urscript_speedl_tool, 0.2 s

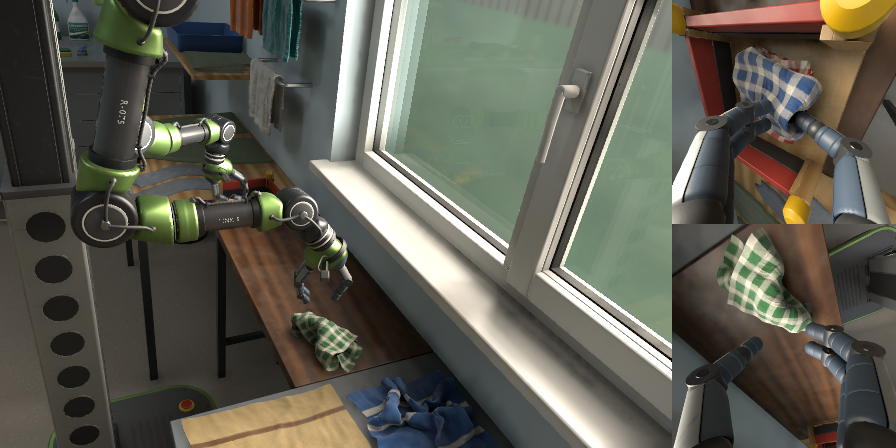R 38 700 947, -1 100 9, -100 0 -9, 47, tips 0 -33 145, 12 32 146, -12 31 147. L -240 763 1512, 47 86 21, -78 52 -35, 26, tips 0 22 145, 12 -21 146, -12 -21 147. Base. Camera 822, 5 48 88, 99 -10 0

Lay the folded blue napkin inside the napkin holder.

speedl(in_tool([0.000, 0.000, 0.000, 0.00, 0.00, 0.00]), a=5) # right
rq_move(160) # right
set_thumb([0.000, 0.000, 0.000]) # right
set_index([0.000, 0.000, 0.000]) # right
set_middle([0.000, 0.000, 0.000]) # right
speedl(in_tool([-0.010, 0.009, -0.110, 0.06, -0.06, -0.09]), a=5) # left
rq_move(203) # left
set_thumb([0.000, 0.000, 0.000]) # left
set_index([0.000, 0.000, 0.000]) # left
set_middle([0.000, 0.000, 0.000]) # left
set_base([0.000, 0.000, 0.00])
